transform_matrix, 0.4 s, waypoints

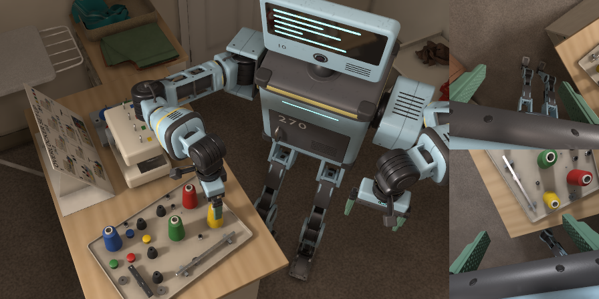R 474 -158 334, 0 2 -100, -69 -73 -2, 110. L 388 254 406, 0 -1 -100, 7 -100 1, 110. Base. Camera 1075 161 1430, -56 -26 -79, -43 90 1
right matrix: 0.727 -0.687 0.003 0.474 -0.686 -0.727 0.019 -0.158 -0.011 -0.016 -1.000 0.334; gripper: 0.110
left matrix: 0.998 0.069 0.005 0.388 0.069 -0.998 -0.012 0.254 0.004 0.012 -1.000 0.406; gripper: 0.110
base: 0.000 0.000 0.000

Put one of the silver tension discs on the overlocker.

right matrix: 0.600 -0.800 0.009 0.478 -0.800 -0.600 -0.001 -0.183 0.006 -0.007 -1.000 0.286
left matrix: 0.998 0.069 0.006 0.388 0.069 -0.998 -0.012 0.254 0.005 0.012 -1.000 0.406
